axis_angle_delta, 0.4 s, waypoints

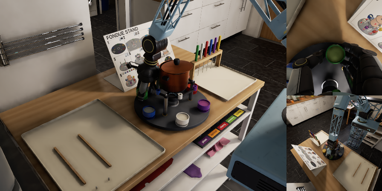R 737 -107 45, 21 3 -98, 47 -88 7, 51, tips 0 -36 176, 30 31 178, 0 38 179, -30 31 177. Camera 71 637 727, 55 -61 -57, -74 -67 0

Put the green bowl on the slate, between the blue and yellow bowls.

position: -0.3 -0.1 -0.5; rotation: 0.75 -0.58 -0.31 1.2; gripper: 3.6; thumb: 0.0 0.6 -0.1; index: 0.0 -0.1 0.0; middle: 0.0 -1.0 -0.2; ring: 0.0 -0.1 0.0
